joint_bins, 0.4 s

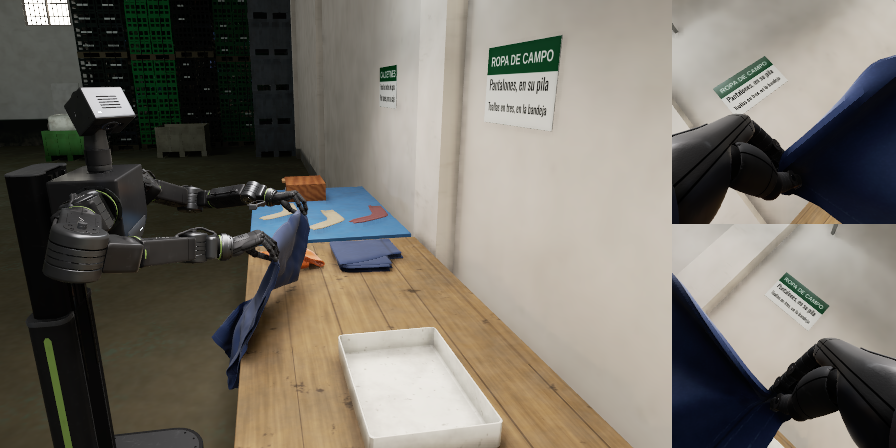R joints 110 79 -127 139 -15 -45 103, 502 -215 1061, 68 18 -71, 68 18 71, 0, tips 11 33 105, 19 41 105, 4 44 106, -11 38 103, -23 40 92. L joints 43 58 -43 110 31 -25 38, 617 203 1061, 64 -30 -71, -64 30 -71, 0, tips 14 -30 105, 18 -42 105, 4 -42 106, -10 -39 102, -23 -40 91. Torso joints 726. Base. Camera 493 -1362 1470, 14 95 -28, 99 -15 -1

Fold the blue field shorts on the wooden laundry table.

128 129 128 129 128 128 127 0 128 128 128 128 128 128 128 128 128 128 128 128 128 128 128 127 129 129 130 127 127 129 0 128 128 128 128 128 128 128 128 128 128 128 128 128 128 128 128 202 129 128
